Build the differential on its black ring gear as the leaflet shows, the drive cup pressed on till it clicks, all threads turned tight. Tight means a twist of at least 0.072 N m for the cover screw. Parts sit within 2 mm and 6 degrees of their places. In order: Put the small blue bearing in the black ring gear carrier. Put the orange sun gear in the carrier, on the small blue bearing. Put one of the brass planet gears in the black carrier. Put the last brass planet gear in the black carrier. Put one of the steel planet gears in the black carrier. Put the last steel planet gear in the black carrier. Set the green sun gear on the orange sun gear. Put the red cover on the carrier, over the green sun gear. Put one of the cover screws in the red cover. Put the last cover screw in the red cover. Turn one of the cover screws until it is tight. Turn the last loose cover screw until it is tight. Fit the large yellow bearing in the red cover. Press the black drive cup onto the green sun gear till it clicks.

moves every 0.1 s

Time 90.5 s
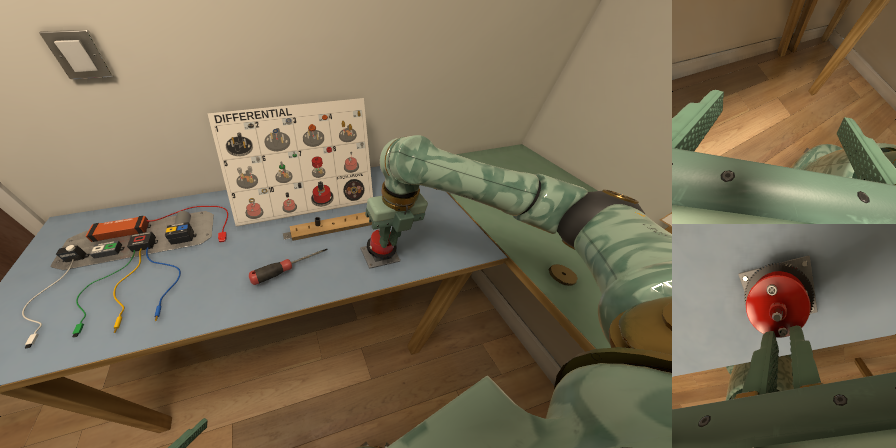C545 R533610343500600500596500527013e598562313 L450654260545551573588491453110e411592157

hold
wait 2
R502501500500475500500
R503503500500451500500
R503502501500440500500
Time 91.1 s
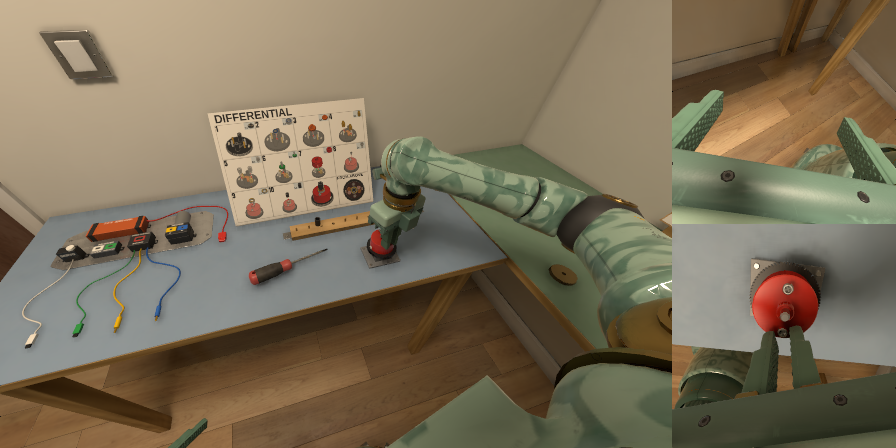C545 R534611343500600500575500566013e599564313 L450654260545551573588491453110e411592157

R502500502501447500493
R500500500500489500500
R499500498500534500500
R498500498500556500500
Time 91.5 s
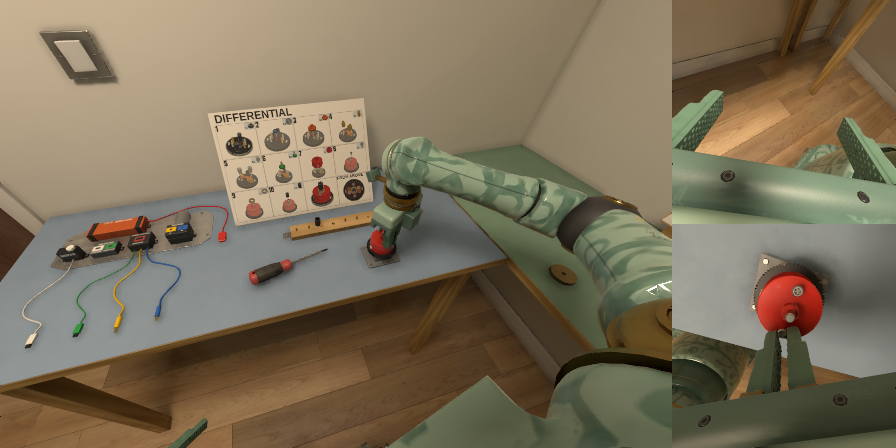C545 R534611343500600500569500572008e599564313 L450654260545551573588491453110e411592157

R498500498500560500500
R497500499499561501500
R497500499499561501500e498497502
R497500500499561500500
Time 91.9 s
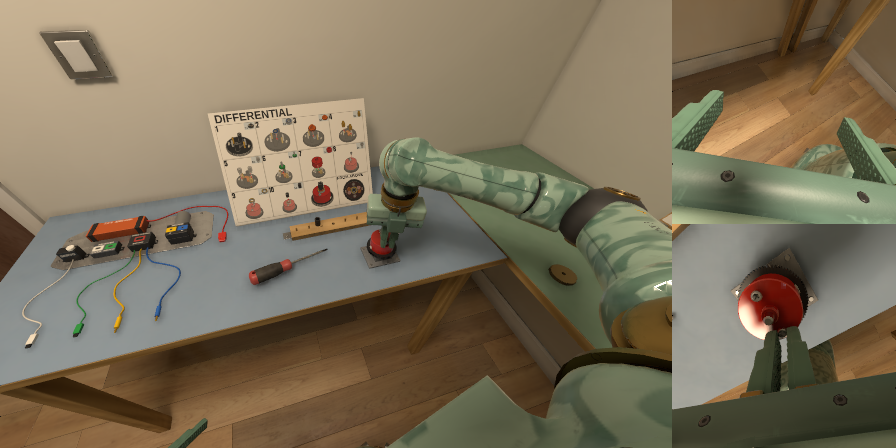C545 R532611343500600500598500481008e599562314 L450654260545551573588491453110e411592157

R498500501499553500505
R500500500500511500500
R502500499501466500500
R503499499501444500500
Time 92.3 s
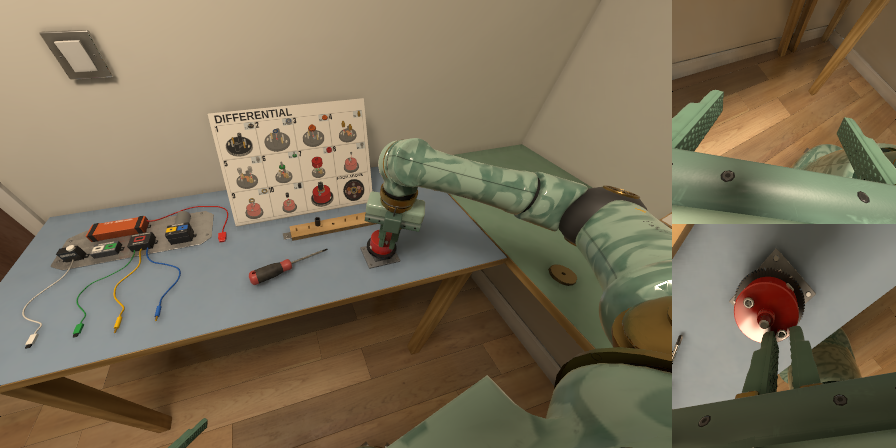C545 R532611343500600500599500484013e598561314 L450654260545551573588491453110e411592157

R503499500500440500500
R503500500500439499500
R503500501501439500500
R503500502501439500500
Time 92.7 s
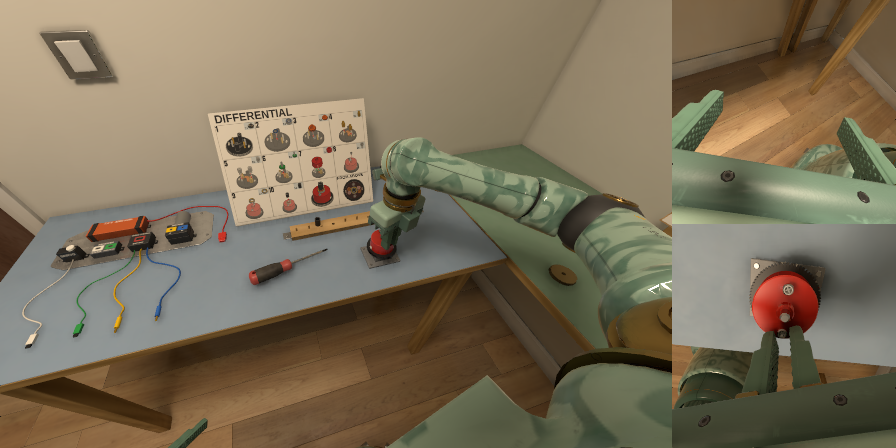C545 R534611343500600500582500558013e599564313 L450654260545551573588491453110e411592157

R502500502501448500493e498510497
R500499500500489500500
R499499498499533500500
R498499498500556500500
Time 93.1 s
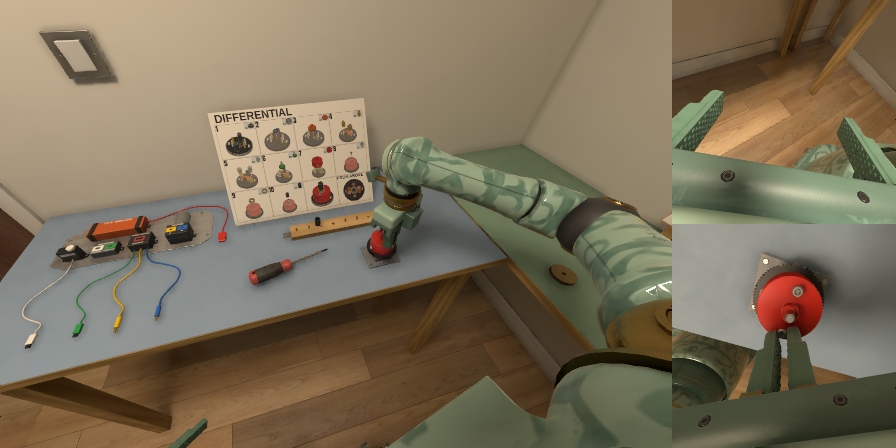C545 R534611343500600500576500565008e599565312 L450654260545551573588491453110e411592157

R497500498500561500500
R497499499500561501500
R497499499499561501500
R497499500499561500500
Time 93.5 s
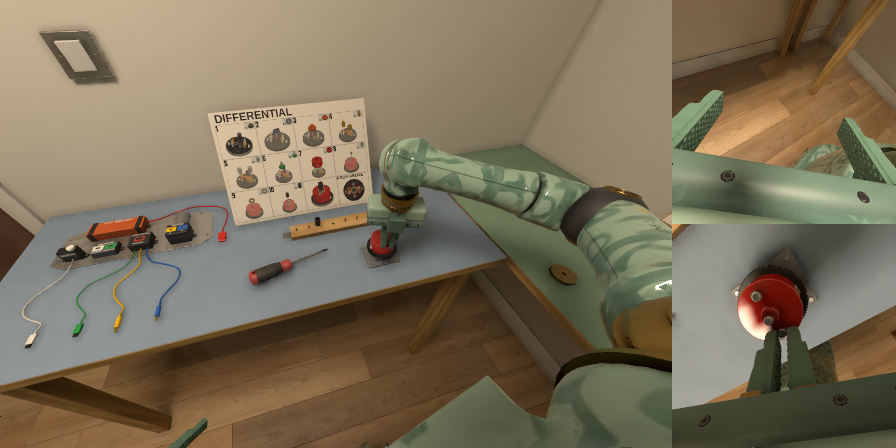C545 R532611343500600500598500481008e599561314 L450654260545551573588491453110e411592157

R497499501499552500504
R499499500500511500500
R502500499501467500500e501507497
R504500499501444500500
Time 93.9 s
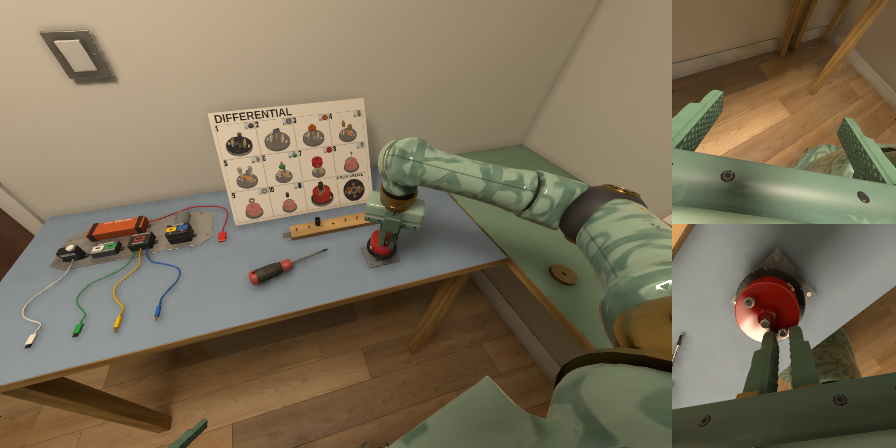C545 R532611343500600500599500483012e598560314 L450654260545551573588491453110e411592157

R504500500500439500500
R504500500500439500500
R503500501501439500500
R502499502501439500500
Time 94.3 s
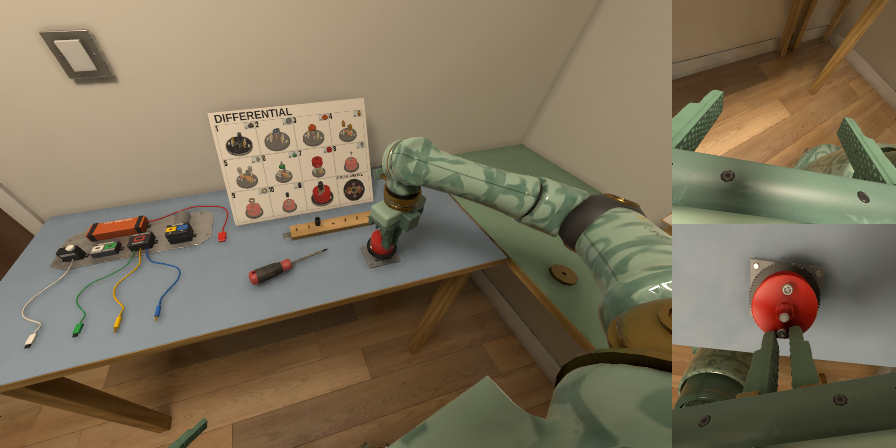C545 R534611343500600500575500567012e599563313 L450654260545551573588491453110e411592157

R502499502501448500494
R500500500500489500500
R499500498500533500500
R498500497499556500500e500495502
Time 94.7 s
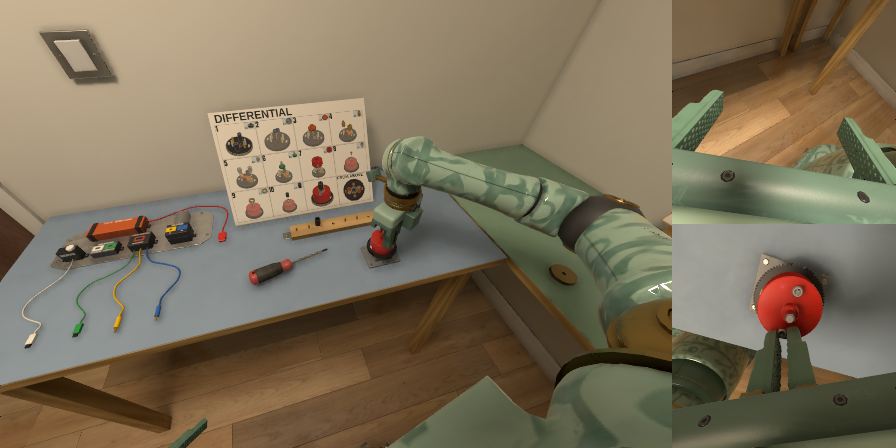C545 R534611343500600500569500573008e599564313 L450654260545551573588491453110e411592157

R497500498499561500500
R497500498499561500500
R497500499500561500500
R497500500500561500500
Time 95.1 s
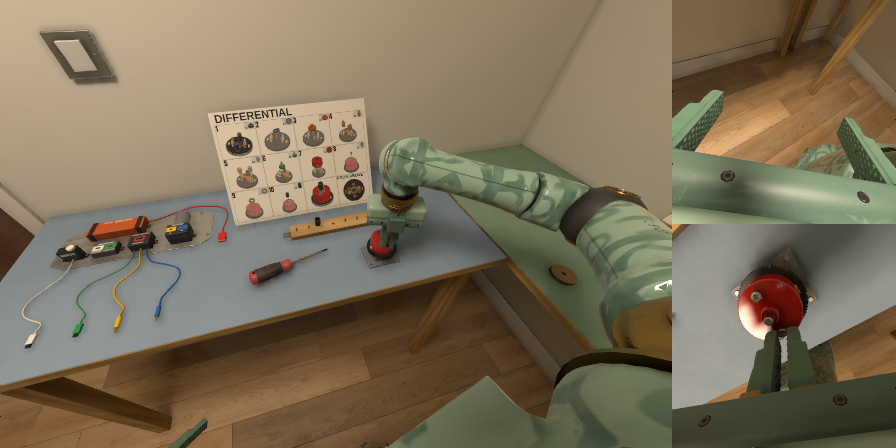C545 R532611343500600501598500481008e599561314 L450654260545551573588491453110e411592157

R497500501499556500500
R498500501499536501500
hold
R501500500500502500500
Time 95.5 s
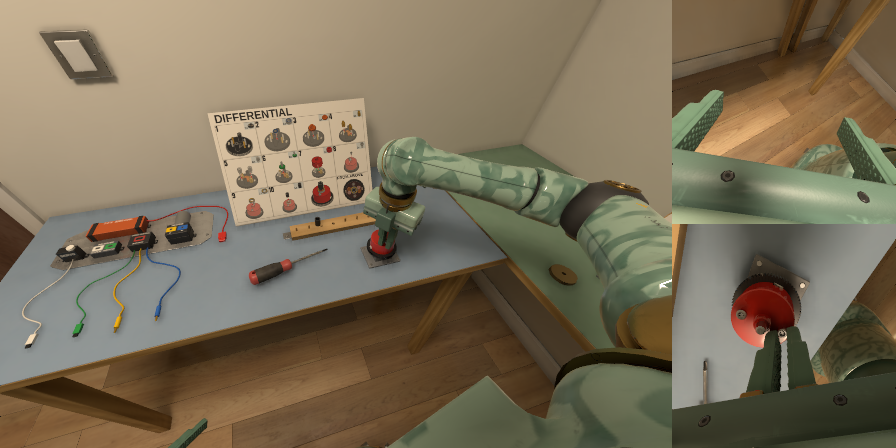C545 R532611343500600500581500442008e598559315 L450654260545551573588491453110e411592157

hold
hold
R501500499501475500504
R503500499501451500500
